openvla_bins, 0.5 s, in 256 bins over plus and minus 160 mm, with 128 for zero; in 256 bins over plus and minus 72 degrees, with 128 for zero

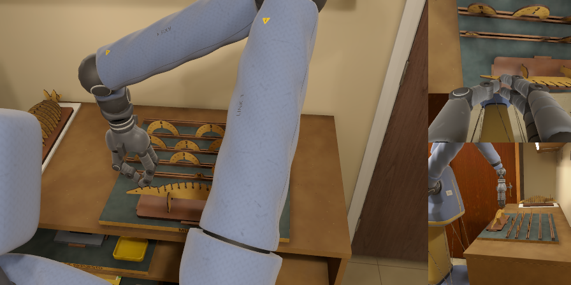R -203 94 1102, 11 76 65, 98 2 -19, 0, tips 0 -10 175, 15 10 178, -15 10 178. Base. Camera 905, -4 -76 -65

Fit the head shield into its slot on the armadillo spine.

126 133 133 128 129 127 0 128 128 128 128 128 128 128 128 128 128 128 128
